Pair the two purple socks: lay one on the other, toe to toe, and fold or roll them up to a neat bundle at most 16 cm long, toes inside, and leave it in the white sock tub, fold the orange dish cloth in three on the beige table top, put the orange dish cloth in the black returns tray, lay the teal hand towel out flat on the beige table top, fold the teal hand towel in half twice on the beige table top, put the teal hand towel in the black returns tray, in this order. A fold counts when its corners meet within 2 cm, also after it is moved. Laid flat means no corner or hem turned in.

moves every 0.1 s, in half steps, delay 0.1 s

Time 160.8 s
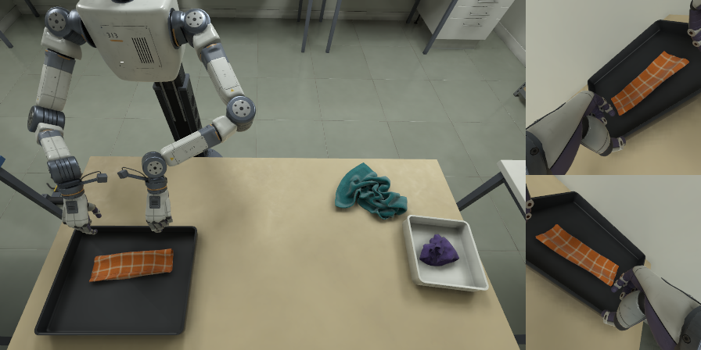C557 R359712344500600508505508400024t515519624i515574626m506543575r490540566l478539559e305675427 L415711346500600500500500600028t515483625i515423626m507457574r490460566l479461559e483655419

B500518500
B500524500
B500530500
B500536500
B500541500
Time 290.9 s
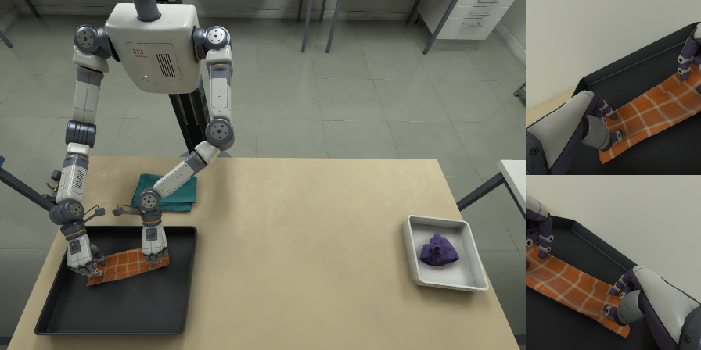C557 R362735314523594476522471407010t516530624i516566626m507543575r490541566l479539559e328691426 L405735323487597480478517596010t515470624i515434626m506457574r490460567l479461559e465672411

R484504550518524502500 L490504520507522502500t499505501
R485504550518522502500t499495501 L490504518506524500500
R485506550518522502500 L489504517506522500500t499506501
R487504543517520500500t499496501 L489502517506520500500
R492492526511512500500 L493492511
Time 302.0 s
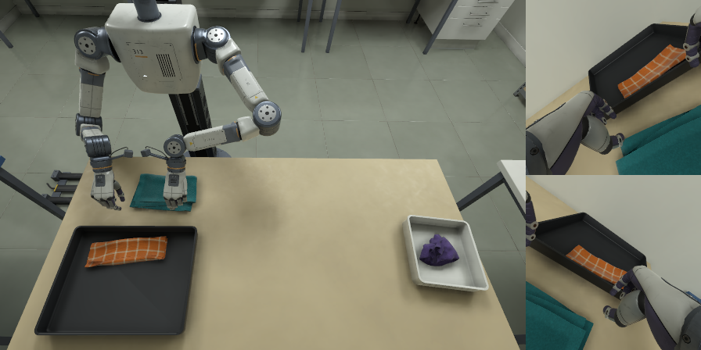C557 R372717368509599489500489401012t515528624i515565625m507544574r490540566l478539559e317707453 L422717370491599494500506600019t515477624i515430626m506457574r490460567l479461559e505660420

R529518564508500504500 L534516554e531504527
R517510536507500502500 L519510529
L506504511
hold
hold
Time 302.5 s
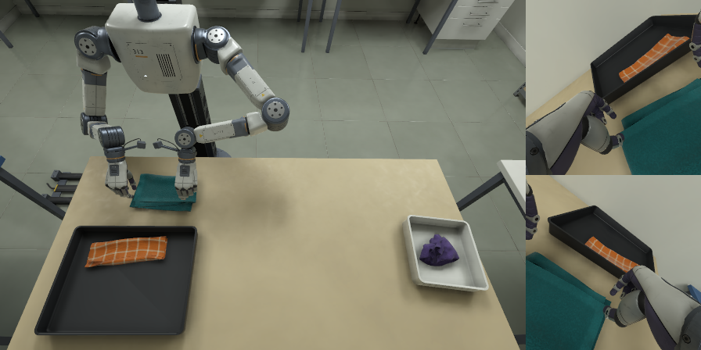C557 R377720380507600495500495400012t515528624i515565625m507544574r490540566l478539559e319711458 L428720380493600494500506600019t515477624i515430626m506457574r490460567l479461559e513662426

R502526499496500501500 L502526499502500499500
R506548500494500500500 L506552500504500499500t500499500
R507558502494500500500 L507560502
R504550501 L504552501503500501500
R503544501 L503544501
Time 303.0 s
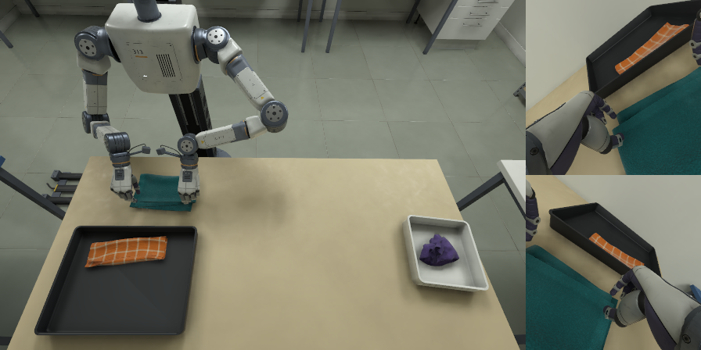C557 R378729380507599491500491400012t515528624i515565625m507544574r490540566l478539559e319712463 L429729380493600496500504600018t515476624i515430626m506457574r490460567l479461559e512665427

R500536500 L501536502e494512502
R500522500 L500520500
hold
R500508500500500500500 L502506499
hold
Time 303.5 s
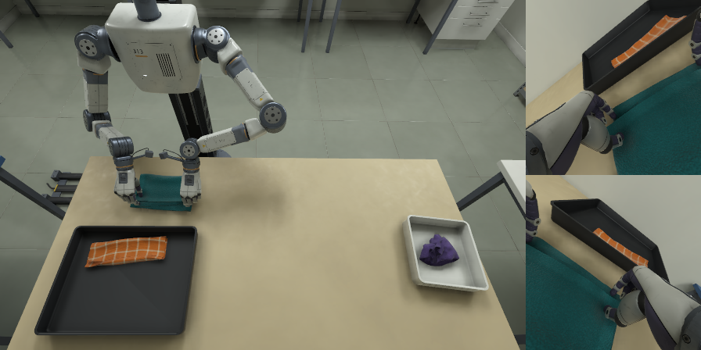C557 R379734380507599491500491400011t515529624i515566625m507544574r490540566l478539559e319713466 L429735380493600496500504600017t515475624i515430626m506457574r490460567l479461559e511668428

R499508498502500499500t501498501 L502506499502500499500i500502499
R499508496513500500500t501505499i501493498m500500499r500500499l501500500 L502506499506500500500t500496499i500507498m500500499r500500499
R499510496523500500500t502512497i502487496m500500497r500500497l501500498 L502506499510500499500t501491498i501511497m500500497r500500497l500499498
R501510497522500501500t502517495i503483495 L500506500508500499500t502486497i502515496l501500497
R500506500m500500497r500500497l501500497 L501504502t501485496i502513496m500500497r500500497l501499497
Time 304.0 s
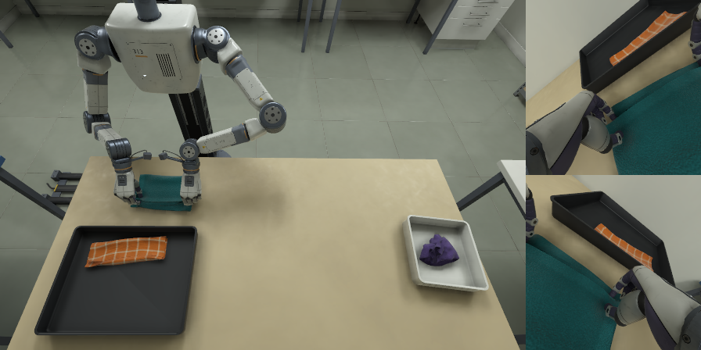C557 R379735380507600501501501400001t515534623i517557623m507544572r490541564l479540558e320712463 L429735381493600501500499600008t515471623i516439623m506457572r490460565l478461558e511667427

R499504503504500501500t501510497i501492498m500500497r500500497 L501504504502500499500t501488497i501510497m500500497r500500497l501499498
R499504504t501511496i501492497m500500497l500500498 L502502506t501489497i501509498m500500497r500500497l501500498
Ri501491497m500500497r500500497l500500498 L500502506m500500497r500500497l500500498
R499504504t501512496m500500497l500500498 L500502506t501489497i502511497m500500497r500500497l500500498
R498504507i501490496m500500497r500501497l500501498 L501502508t501489497i502512496m500500497l500500498
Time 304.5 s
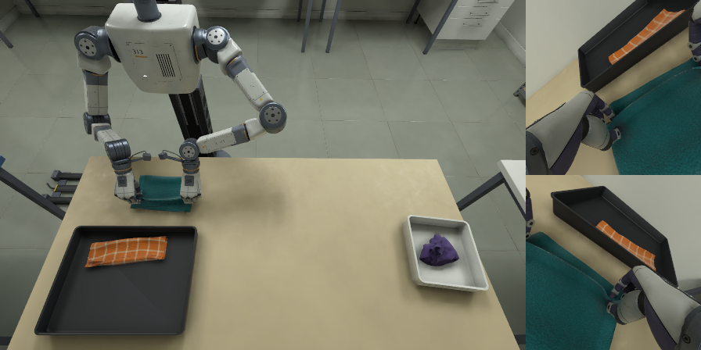C557 R379735381507600504501504400000t516538622i517554623m507544567r490540560l479540555e321712461 L429735382493600502500498600000t516464622i516443624m507457568r490460560l479460554e511667427

R499504509498500501500m500500497l500501498 L501502510498498501500t501488496i502513495m500500497r500499497l500499498
R499502509t501513496i502489496r499501498l500501498 L501502510i502514495m500500497l500499498
R499502509498500501500m500501498r499501498 L501502508496500499500t501488496m500499498
R499504504498500501500l500501499 Lr500499499l500499499
R499502503t501513495i502488495r500501499l500501499 L501500502t501487496i502515494m500499499
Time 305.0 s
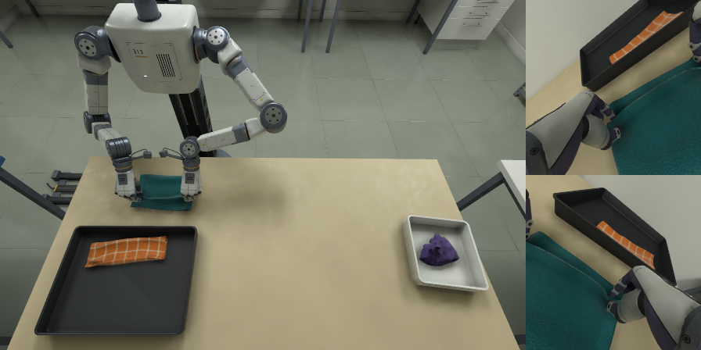C557 R379735382507600502500502400000t516539623i517554623m507544563r490542557l478541552e320713463 L429735384493600500500500600000t516463622i517443624m507456563r490459557l478459551e512668428

R499496503496500501500r500502499 L500492500498500501500m500499499r499499499
R499488503494500500500 L499482498496500499500r499499499
R499482503491500499500r500501500 L501476497494500500500t501486495r500498499
R499482503491500499500 L499476496494500500500
R498488501494500500500 L499486498496500499500
